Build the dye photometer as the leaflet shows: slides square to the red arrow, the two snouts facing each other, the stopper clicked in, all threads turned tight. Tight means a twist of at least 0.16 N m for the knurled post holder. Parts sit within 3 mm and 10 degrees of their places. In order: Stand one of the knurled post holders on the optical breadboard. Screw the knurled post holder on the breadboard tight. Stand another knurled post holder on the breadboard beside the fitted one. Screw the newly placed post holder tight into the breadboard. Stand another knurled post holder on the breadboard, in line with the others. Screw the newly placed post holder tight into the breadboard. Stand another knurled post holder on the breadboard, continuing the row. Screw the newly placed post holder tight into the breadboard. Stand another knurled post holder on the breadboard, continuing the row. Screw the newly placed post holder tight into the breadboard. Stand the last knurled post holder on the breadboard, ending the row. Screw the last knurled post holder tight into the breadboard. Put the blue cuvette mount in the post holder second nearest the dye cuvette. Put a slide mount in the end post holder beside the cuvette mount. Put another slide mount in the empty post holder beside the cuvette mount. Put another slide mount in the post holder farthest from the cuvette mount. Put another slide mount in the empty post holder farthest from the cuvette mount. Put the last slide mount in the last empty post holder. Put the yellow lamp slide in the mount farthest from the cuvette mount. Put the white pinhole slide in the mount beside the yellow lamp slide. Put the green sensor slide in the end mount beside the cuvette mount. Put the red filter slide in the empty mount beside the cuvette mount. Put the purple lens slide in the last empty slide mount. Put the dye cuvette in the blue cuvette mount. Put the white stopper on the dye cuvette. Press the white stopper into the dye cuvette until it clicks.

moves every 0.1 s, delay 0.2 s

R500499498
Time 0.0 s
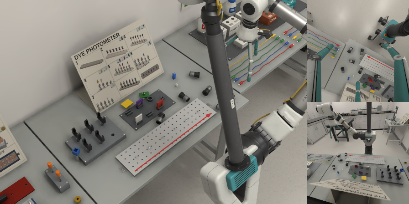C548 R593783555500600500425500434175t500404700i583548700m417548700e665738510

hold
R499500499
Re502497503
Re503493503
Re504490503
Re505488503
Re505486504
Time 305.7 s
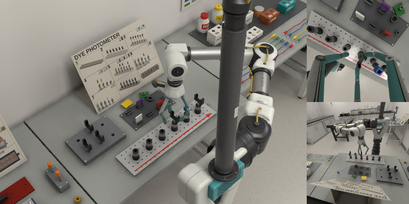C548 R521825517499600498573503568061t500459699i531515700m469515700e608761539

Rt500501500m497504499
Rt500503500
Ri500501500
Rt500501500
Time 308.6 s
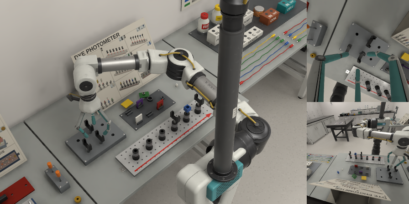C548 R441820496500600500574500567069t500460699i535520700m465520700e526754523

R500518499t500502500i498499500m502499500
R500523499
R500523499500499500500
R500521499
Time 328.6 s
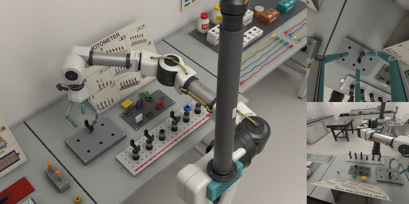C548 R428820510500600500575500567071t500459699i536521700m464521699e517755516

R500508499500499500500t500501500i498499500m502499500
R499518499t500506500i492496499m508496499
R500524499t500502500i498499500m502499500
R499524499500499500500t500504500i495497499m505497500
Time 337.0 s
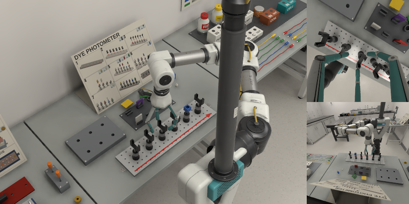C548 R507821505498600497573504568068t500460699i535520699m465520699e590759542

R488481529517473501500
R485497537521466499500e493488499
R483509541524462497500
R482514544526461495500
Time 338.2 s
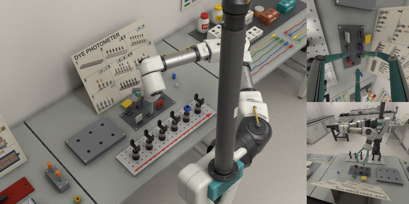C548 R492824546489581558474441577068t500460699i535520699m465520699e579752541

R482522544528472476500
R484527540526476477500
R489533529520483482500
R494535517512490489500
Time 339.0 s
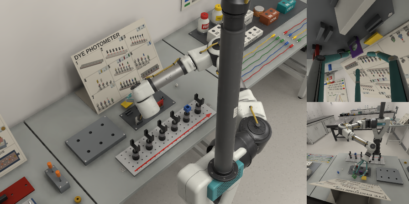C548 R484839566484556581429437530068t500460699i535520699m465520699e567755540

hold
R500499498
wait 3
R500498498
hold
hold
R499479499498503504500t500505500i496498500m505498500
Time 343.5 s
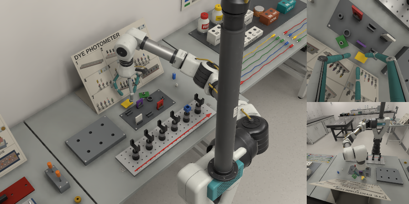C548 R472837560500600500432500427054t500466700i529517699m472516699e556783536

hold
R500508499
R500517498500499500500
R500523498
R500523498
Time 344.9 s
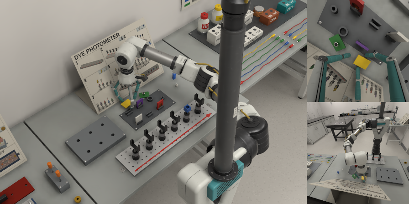C548 R471848560500600500432500427054t500466700i529517699m472516699e557788535

Ri496498500m504498500
Ri496498500m505498500
Ri496498500m504498500
Ri496498500m504498500
Ri495497499m505497499
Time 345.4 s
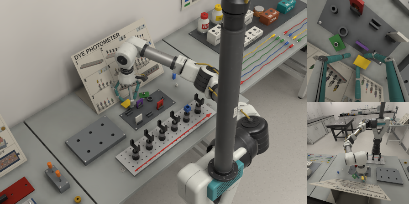C548 R471848560500600500432500427047t500466700i524514700m476514700e557788535

Ri495497499
Ri495498499
Ri495500499m505499499
Rm505500499
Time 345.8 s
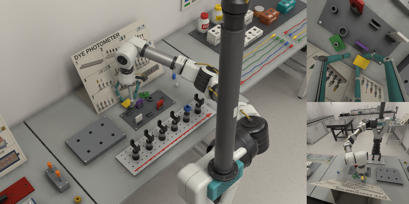C548 R471848560500600500432500427044t500466700i523512700m477512700e557788535

hold
hold
R500492499
R499484497
R497476486500498500500
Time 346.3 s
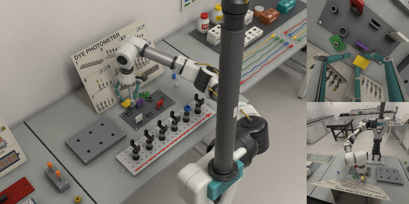C548 R471848560500600500432500427044t500466700i523512700m477512700e557788535

R494472472500496500500
R490478454500494500500e495493501
R487486441500492500500e493495500
R485494432500491499500e491494499
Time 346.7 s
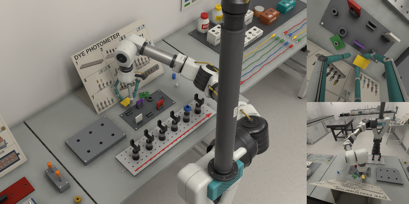C548 R470841556500600500434500425044t500466700i523512700m477512700e556786536

R484498427500490499500e489493498
R484499426500490499500
R484499425500490500500e481496494
R484500425499490500500e478495493
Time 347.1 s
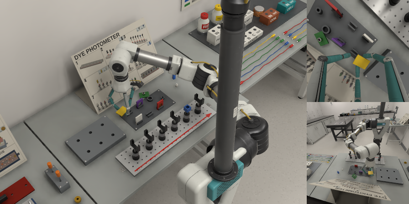C548 R466839535500600501441501419044t500466700i523512700m477512700e553783535

R484499426499490500500
R484499425499489500500
R484499425499489500500e468496486
R484499426500490500500e466492485
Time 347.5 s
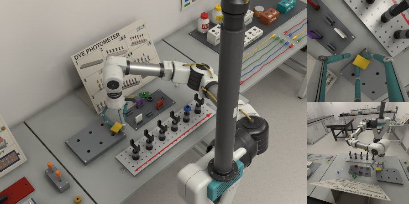C548 R461839512500600501451501413044t500466700i523512700m477512700e545782532

R484499426500490500500e463492482
R484500427500490500500
R485503429500490500500
R487511441500492500500
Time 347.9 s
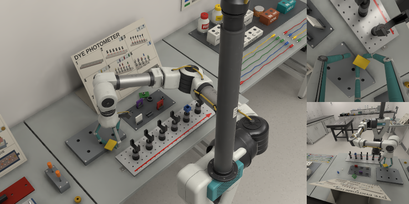C548 R456839489500600501461501408044t500466700i523512700m477512700e533780526

R491519456499494500500
R495518474
R498511487
hold
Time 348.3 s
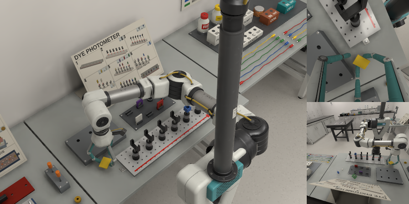C548 R452843471500600501469501405044t500466700i523512700m477512700e524783520

hold
hold
hold
hold
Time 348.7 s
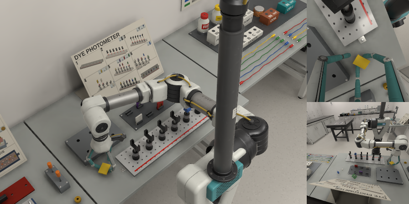C548 R452845469500600500470500405044t500466700i523512700m477512700e524784520

hold
R500500499501500500500
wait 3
R500501499501500500500
R500503498
R500505498
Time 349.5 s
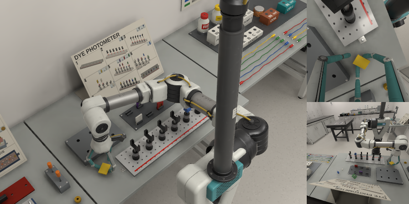C548 R452846469500600501470501405044t500466700i523512700m477512700e524784520

R500505498501500500500
hold
hold
R500500498
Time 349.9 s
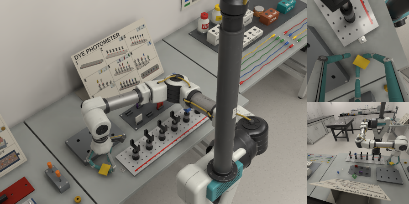C548 R452847469500600502470502405044t500466700i523512700m477512700e524784519

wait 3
Ri496500499m504500499
Ri499500500m501500500
Rt500499500i501500500m499500500
Rt500498500i501501500m499501500
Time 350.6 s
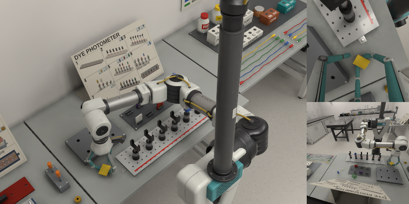C548 R452848469500600502470502405045t500466700i523513700m477512700e524784519

Rt500497500i502501500m498501500
Rt500497500i502502500m498502500
Rt500495500i506504500m494504500
Rt500497500i507505500m492505500
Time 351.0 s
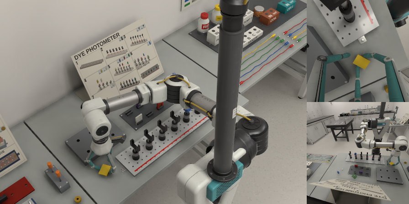C548 R452848469500600502470502405050t500464700i525514700m475513700e524784519

Rt500499500m494504500
Rt500502500
hold
Rt500502500
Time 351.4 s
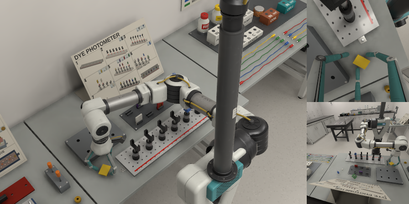C548 R452848469500600502470502405062t500463700i532519700m468518700e524784519

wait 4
R500497499500499500500
R500485500499495500500
R500473500497488501500
R501469502494474503500
R502474504491460505500
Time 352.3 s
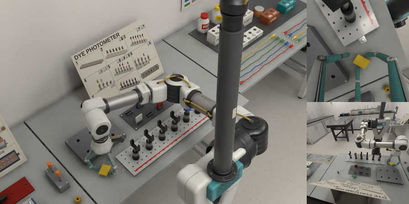C548 R452844469500600501474501403062t500463700i532519700m468518700e524783520

R502481506489450507500
R502485507489445509500
R502487507489444511500
R502487507490444514500
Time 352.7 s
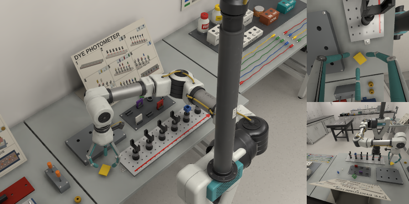C548 R452837470496599489521490403062t500463700i532519700m468518700e530781524

R503488507491444516500
R502488507491445518500
R503489506492445520500
R502490506492446522500
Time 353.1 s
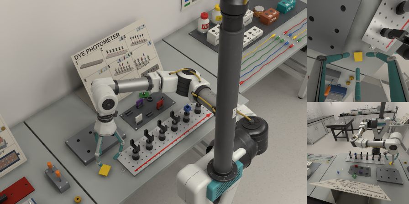C548 R453833472491596475574489434062t500463700i532519700m468518700e537784528

R502490507493447525500
R502490506493447527500
R502490507494448529500
R502491506495449530500
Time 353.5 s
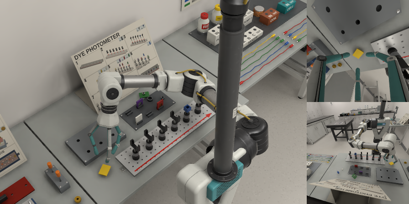C548 R453830473487591460599508487062t500463700i532519700m468518700e543789530

R502492507496451532500
R503493506496452534500
R502495506496453536500
R502499506497455537500
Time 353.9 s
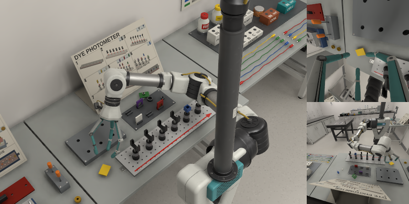C548 R453827475483583447584541537062t500463700i532519700m468518700e548794530

R502508505498459537500
R502517504498464534500
R501528502499475524500
R501534501499486514500
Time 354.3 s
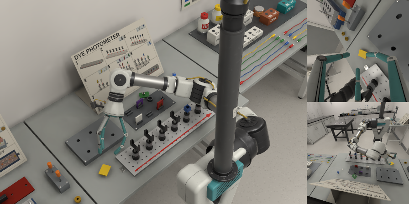C548 R454828476480574436537567564062t500463700i532519700m468518700e553802529

R500528499
hold
R500506499
hold
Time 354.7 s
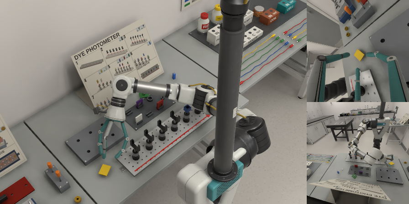C548 R454837476479570432521571567062t500463700i532519700m468518700e555808527

hold
hold
R498506492t500503500i497498500m503498500
R496513485501500500500i495497499m505497499
R495518481t500510498i486492497m514492497
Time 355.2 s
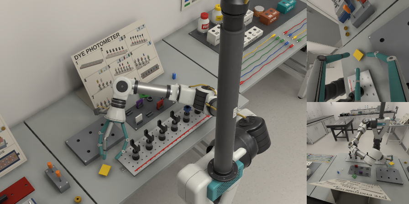C548 R454837476479570432521571567060t500464700i532518700m468518700e556808527

R494517481t500503499i497498499m504498499
R495515483t500499501i503502501m497502501
R496513485t500496501
R497509489
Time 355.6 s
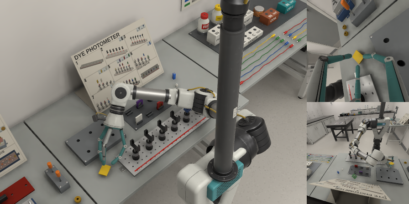C548 R452843471479571433521571568047t500469699i525515699m475514699e554811525

hold
hold
R500500498
hold
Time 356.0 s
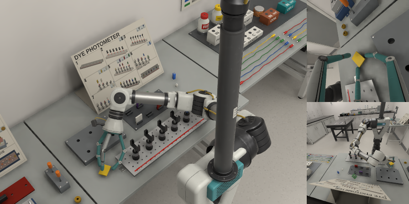C548 R451845468479571433521571568053t500467699i528516700m472516700e554812524

hold
Rm505497502
Ri493496501m509495499
Rm510495499
Rm511494498
R500499499m510495498
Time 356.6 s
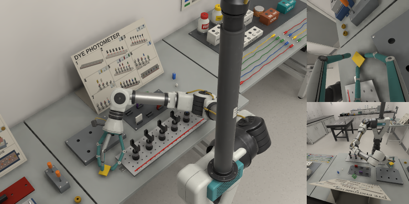C548 R451846468479571433521571568046t500467699i525514700m478513700e554813524

hold
Ri494499499m507500499
Ri493498498m505502499
Ri493497498
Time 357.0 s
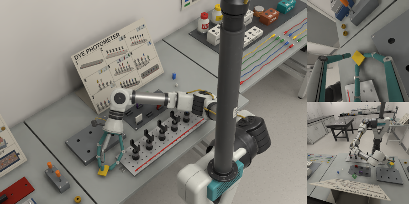C548 R451846468479571433521571568043t500467699i527514702m482508699e554813524

hold
hold
R500493499
R501485499501500499500
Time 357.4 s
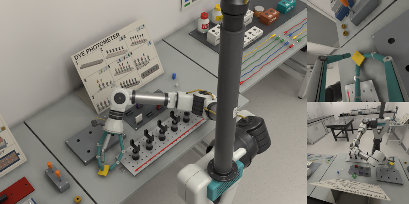C548 R451846469479571433521571568043t500467699i526512701m481510700e554813524

R504475500507501494500
R508469500513503488500
R513467500520504482500
R516468500524505478500
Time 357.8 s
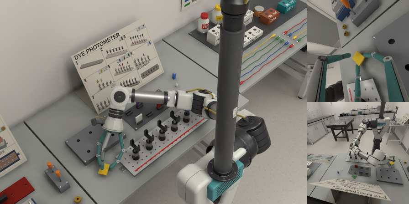C548 R452841469481573435523568570043t500467699i526512701m481510700e552808526

R517469501527506476500
R517469501529507476500e458436500
R517470501530507476500e458427497
R518470501531507477500e459419492
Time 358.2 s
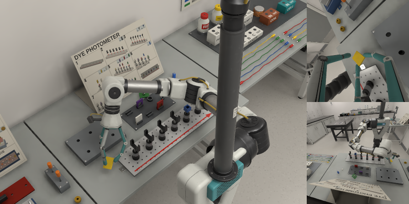C548 R458833471496590456540541582043t500467699i526512701m481510700e540790528

R518472501531507478500e460416486
R518473501532508479500e463417479
R518474501532508480500e464420471
R518474501532508481500e464422462
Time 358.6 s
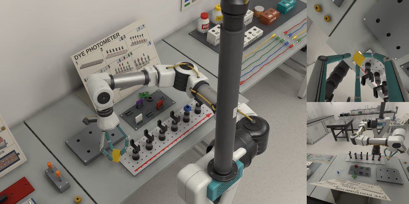C548 R465825473518598487552502585043t500467699i526512701m481510700e527765524

R518474501533507481500e466427455
R518475501533507482500e466433448
R519477501534506483500e469440443
R518480501533506484500e470451440
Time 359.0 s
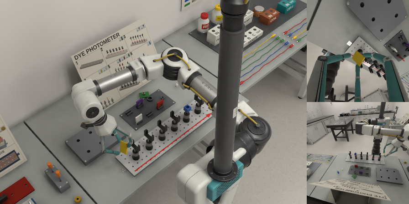C548 R472817476538591519555462574043t500467699i526512701m481510700e516741511

R517492501530505487500e473464443
R514503501525504490500e476479451
R509508501516502493500e484491468
hold
